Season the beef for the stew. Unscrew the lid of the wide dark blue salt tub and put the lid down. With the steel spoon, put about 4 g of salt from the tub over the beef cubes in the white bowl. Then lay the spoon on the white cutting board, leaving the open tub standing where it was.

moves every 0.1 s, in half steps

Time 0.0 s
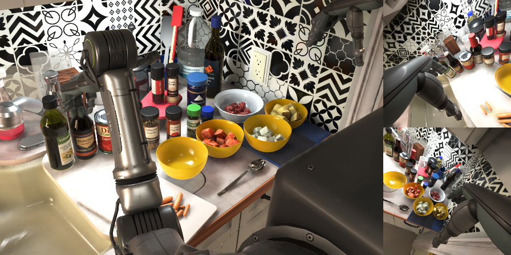C535 R587604484500600500437500578115t518487647i525624648m505625649r485625645l467623622e686546437 L451631441500600500563500422114t518513647i525376648m505376649r485375645l467377622e485637364

R503498495 L500498496
hold
Ri501500500r500488501l500497501
R503496495i502500500m502500500r500451492l502474508 L499498497
Ri503500500r502430465l507437495
Rm502500500r503439437l509428462
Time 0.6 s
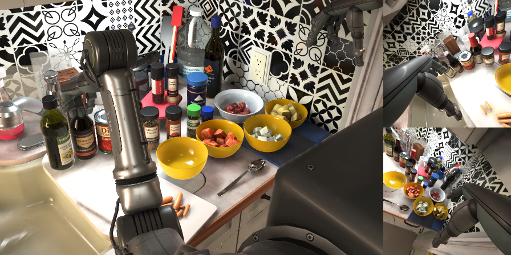C535 R587604484500600499437501578115t518487647i527624649m506625649r486563625l471576627e686546437 L451631441500600500563500422114t518513647i525376648m505376649r485375645l467377622e485637364

Rr503471444l505454445
Rm501500500l502486455
Rl500500480
Ri500499500r500500497l501500494
R496504500501500503500t500503501i500494501m500496500l501500497 L497506498502502497500t500497501i500504501m500504500r500504500l500503501
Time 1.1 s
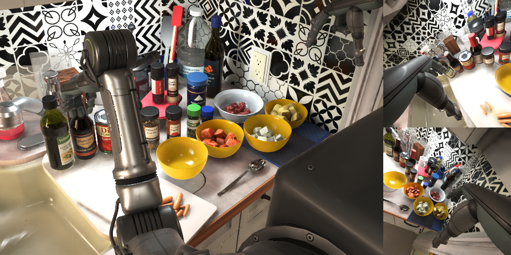C535 R587604484500600499437501578115t518487647i528623649m508625649r488548579l474546572e686546437 L451631441500600500563500422114t518513647i525376648m505376649r485375645l467377622e485637364

R484512507502502508500t500505501i500493501m500495500 L493520500504504490500t500493501i500507501m500507500r500507500l500505503
R469522516501502513500i500494500m500495500 L486538503508506484500t500490501i500510501m500510500r500510500l500507504
R459532524500502514500t500505500i500497500m500495500 L481550507509508478500t500489500i500510500m500511500r500511500l500506503
R450538528500502514500t500504501m500498500 L479558508511510474500t500490500i500510500m500511500r500511500l501506503
R442542532500502514500t500513502i500495501m500494500r500501498l500501498 L478562510514510471500t500496501i500501500m500502500r500505500l500504502
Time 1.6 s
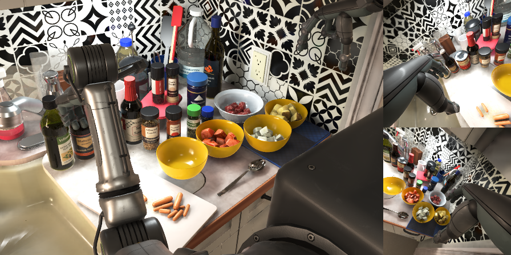C535 R581609488492600500438495579104t518495648i528616649m507618649r488548578l475546571e684569444 L449639443512599504558496419089t518498648i525391650m505391649r485390645l467388628e479640360

R435544533501502513500t500502500i501500500m500498500r500501500l501500500 L479564508516510470500t500482501i500508501m500505500r500504500l500503501
R429546534500504512500t500505500i500497500m500497500r500500499l500500499 L479564508517512468500t500498500i500501500m500502500
R424548540501504510500t500494498i500503499m500501500r500500501l500499501 L479566508519512465500t500501499i500501499
R415550546500504507500t500496499 L479566508523512463500t500505499m500501500
R406552552501506506500r500500501 L480564506525512459500t500489500i500504500m500504500
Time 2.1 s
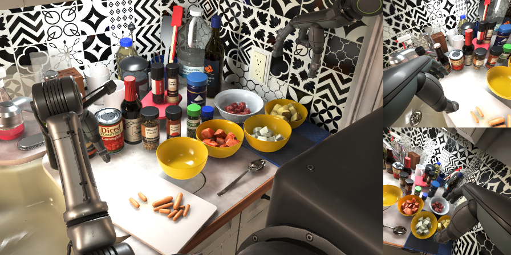C535 R568618495485599500440491580101t518497648i528615649m507615649r488548578l474546571e666602451 L446650445531594512551494414084t518495648i525392649m505393649r485393645l468394630e468645350

R395554555501508503500t500499500 L481560504528512456500t500501500i500501500m500501500
R389552561500510500500 L482554503529510454500m500499500
R385552563498512499500 L482548503528508451500m500498500
R383548566498516496500 L483538501529506450500
R383548566497518493500 L485530502527504449500
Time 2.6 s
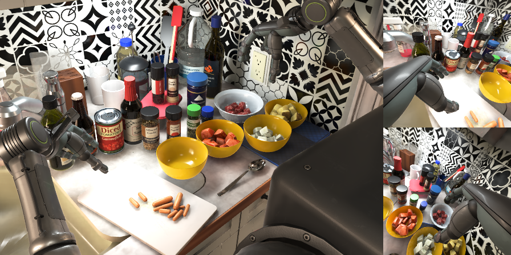C535 R545629509484599499447493584102t518496648i528616649m507616649r488548578l474546571e633626455 L444661448561575524542495410084t518495648i525394649m505393649r485393645l468394630e458648339

R382544568497522489500 L485520502526502450500
R381542570500524486500 L486514503525500452500
R381540570501526484500 L486508503522498457500
R382538568502526482500 L489504503518498464500
R390536566502524482500 L492500502513498475500
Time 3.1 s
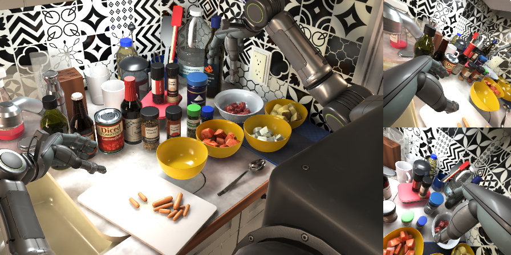C535 R524638522492600498459499591102t518496648i528616649m507616649r488548578l474546571e596630454 L443662449579552533541496409084t518495648i525394649m505393649r485393645l468394630e453648334

R404534563505520484500 L496498500507498485500
R423530556506514487500 L498498499
R444524548
R464516534
R483508523
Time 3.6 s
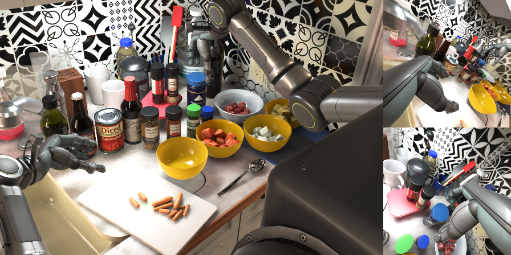C535 R509644533500600499467501594102t518496648i528616649m507616649r488548578l474546571e575624454 L442662450582546535541496409084t518495648i525394649m505393649r485393645l468394630e453648334

hold
hold
hold
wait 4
R503494495 L501496494
L501494494
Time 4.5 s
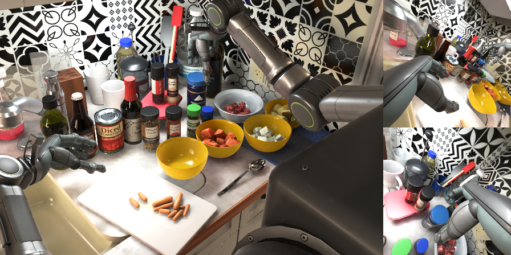C535 R509644534500600500467500594102t518496648i528616649m507616649r488548578l474546571e574623454 L442662450582546535541496409084t518495648i525394649m505393649r485393645l468394630e453648334

hold
hold
hold
hold
R498504499t500503500i500495500m500497500
R494514501500502500500t500505500i500494500m500495500
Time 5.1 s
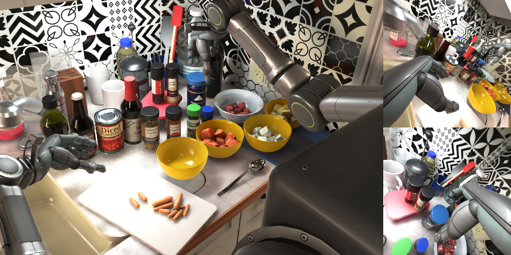C535 R509644534500600500467500595099t518497648i528613649m507614649r488548578l474546571e575623454 L442662449582546535541496409084t518495648i525394649m505393649r485393645l468394630e453648334

R489526503t500505500i500494500m500495500
R488534504t500505500i500494500m500495500
R489534503t500505500i500493500m500495500
R494530501t500505500i500494500m500495500
R497520498t500505500i500494500m500495500
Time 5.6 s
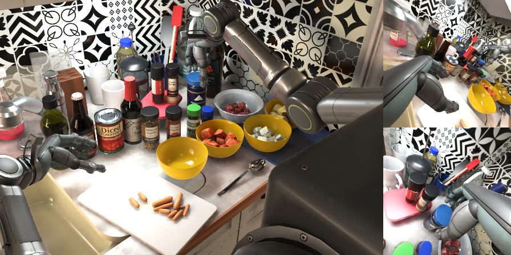C535 R507651535500600500468500595082t518505648i528603649m507606649r488548578l474546571e573624452 L442662449582546535541496409084t518495648i525394649m505393649r485393645l468394630e453648334

R499512497t500505500i500494500m500495500
Rt500504500i500494500m500495500
Rt500504500i500494500m500495500
Rt500504500i500495500m500495500
Rt500504500i500495500m500495500
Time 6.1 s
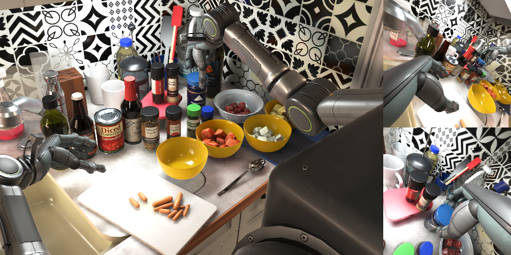C535 R506652535500600500468500595068t518512648i528595649m507599649r488548578l474546571e573625452 L442662449582546535541496409084t518495648i525394649m505393649r485393645l468394630e453648334

Rt500504500i500495500m500495500
Rt500504500i500495500m500495500
Rt500504500i500495500m500495500
Rt499500500i500501500m500495500
Rm500495500
Rt500508499i500497499m500497499
